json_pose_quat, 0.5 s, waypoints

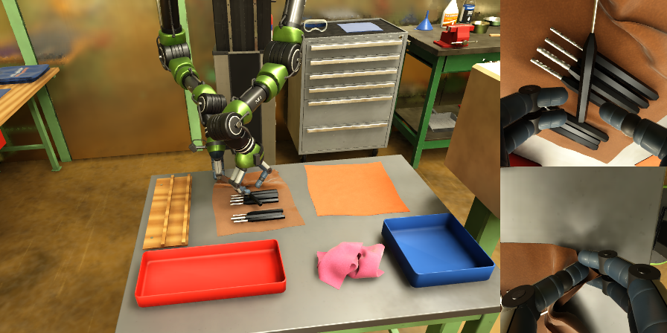R 385 -79 874, 0 0 -100, -99 -15 0, 0, tips 0 -4 141, 12 3 143, -12 6 144. L 499 34 897, 10 2 -99, -59 80 -4, 28, tips 0 23 129, 12 -22 131, -12 -22 131. Base. Camera 1395 76 1560, -84 -4 -54, -3 100 -4
{"right": {"position": [0.385, -0.079, 0.874], "rotation": [0.000, -0.759, 0.651, -0.001], "gripper": 0.000, "thumb": [0.000, -0.004, 0.141], "index": [0.012, 0.003, 0.143], "middle": [-0.012, 0.006, 0.144]}, "left": {"position": [0.499, 0.034, 0.897], "rotation": [0.052, -0.312, 0.949, -0.005], "gripper": 0.028, "thumb": [0.000, 0.023, 0.129], "index": [0.012, -0.022, 0.131], "middle": [-0.012, -0.022, 0.131]}, "base": [0.000, 0.000, 0.000]}

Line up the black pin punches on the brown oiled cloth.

{"right": {"position": [0.386, -0.079, 0.873], "thumb": [0.000, 0.011, 0.132], "index": [0.012, -0.008, 0.138], "middle": [-0.012, -0.008, 0.137]}, "left": {"position": [0.488, 0.028, 0.864], "rotation": [0.020, -0.306, 0.952, -0.001], "thumb": [0.000, 0.023, 0.130], "index": [0.012, -0.021, 0.131], "middle": [-0.012, -0.022, 0.130]}}
